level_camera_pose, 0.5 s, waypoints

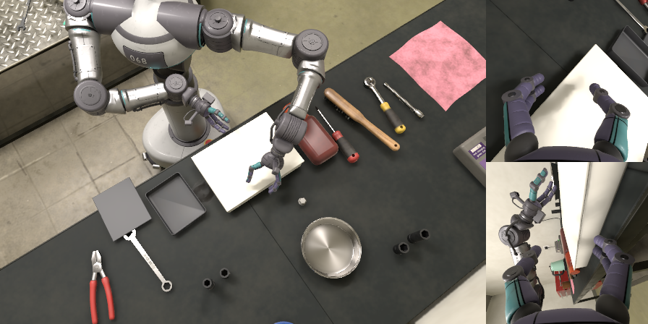R -49 911 449, 80 17 -58, -14 99 10, 60, tips 0 -36 96, 8 35 97, -8 35 97. L 46 904 275, -40 71 -58, -91 -24 33, 52, tips 0 32 96, 8 -31 97, -8 -31 97. Camera 965, 0 94 35, 100 0 0
R488728362580517442486599510060t500500500i500500500m500500500 L511726319460571442409476533052t500500500i500500500m500500500

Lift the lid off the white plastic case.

R491729358580517442486599510061 L510729321460571442409476533052
